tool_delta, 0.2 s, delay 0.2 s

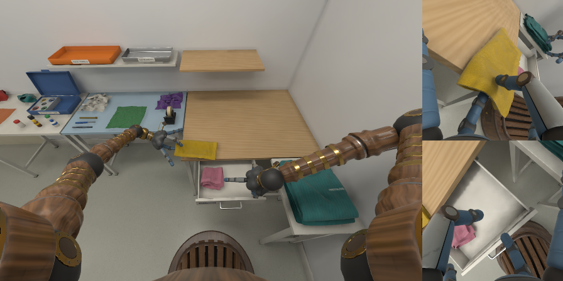R 223 795 338, 1 93 37, -4 37 -93, 57, tips 0 -38 179, 146 0 157, 0 38 179, -144 0 159. L -214 855 609, 88 47 -8, 47 -88 -4, 21, tips 0 21 179, 146 0 158, 0 -20 179, -142 0 161. Base. Head 0 52. Camera 1659, 0 79 61, 100 0 0

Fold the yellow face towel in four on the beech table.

R500500500500500500501t500501500i500500500m500500500r498500498 L499498498500500500486t500492500i501500500m500508500r496500496 B500500500 E500500
